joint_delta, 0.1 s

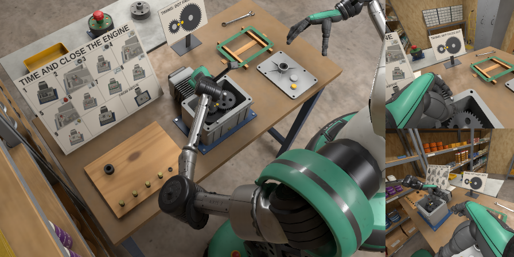R joints 0 38 23 103 93 -95 -4, 370 -306 1128, -30 64 -71, 91 42 0, 96, tips 15 -12 123, 21 106 124, 4 106 125, -13 107 122, -28 104 102. L joints 43 27 -63 92 31 -48 65, 519 -35 1002, 0 -47 -88, -100 8 -4, 10, tips 15 -29 125, 15 -65 126, 7 -43 70, -10 -40 63, -22 -39 56. Torso joints 436. Base. Camera 5 471 1926, 39 -32 -87, -63 -78 0

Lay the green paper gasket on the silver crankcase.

Rt500500500i500500500m500500500r500500500 L504502503509504491500500t500500500i500500500m500500504r500500502l501501503 B500500500
